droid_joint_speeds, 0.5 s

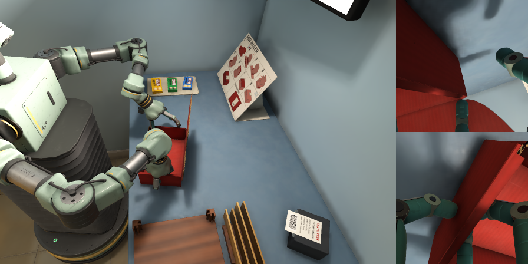R joints 91 30 -95 91 -117 101 123, 525 -133 38, -5 5 -100, 6 100 4, 7, tips 0 -14 132, 8 8 132, -5 8 133. L joints 88 36 -93 124 -164 104 154, 539 128 72, 60 -1 -80, -8 99 -8, 86, tips 0 51 147, 44 -27 147, -44 -25 146. Torso joints 289. Base. Camera 651 -631 870, 1 67 -74, 100 4 5

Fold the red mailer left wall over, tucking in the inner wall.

[0.00, 0.00, 0.00, 0.00, 0.00, 0.00, 0.00, 1.00, 0.000, 0.000, 0.000, 0.000, 0.000, 0.000, 0.000, 0.000, 0.000, -0.04, 0.00, 0.01, -0.03, 0.03, -0.03, -0.02, 0.50, 0.000, 0.000, 0.000, 0.001, 0.002, 0.000, 0.000, 0.000, 0.000, 0.000, 0.000, 0.000, 0.000]
